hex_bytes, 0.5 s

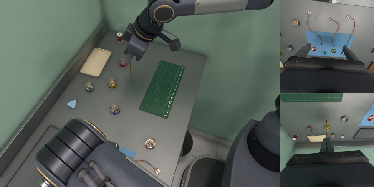R -40 446 428, -40 91 12, -28 0 -96, 1. L -84 470 72, 0 100 0, -37 0 -93, 110. Camera 622, 0 83 55, 100 0 0

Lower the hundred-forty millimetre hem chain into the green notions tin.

32595EA4A8056F77FFFFF800800800800800800000
